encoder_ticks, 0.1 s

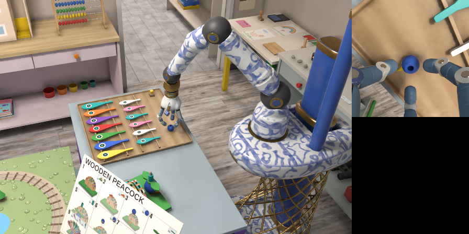R joints 28 39 -20 113 24 31 -2, 368 -291 58, 0 0 -100, 47 -88 0, 41, tips 0 -28 147, 25 14 147, -25 14 146. Torso joints 548. Base. Camera 836 960 1140, -29 -73 -62, -94 35 2
2361,2492,1825,3337,2325,2406,2022,41,0,-28,147,25,14,147,-25,14,146,548,0,0,2048

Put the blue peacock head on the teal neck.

2361,2495,1826,3336,2326,2404,2022,41,0,-28,147,25,14,147,-25,14,146,548,0,0,2048
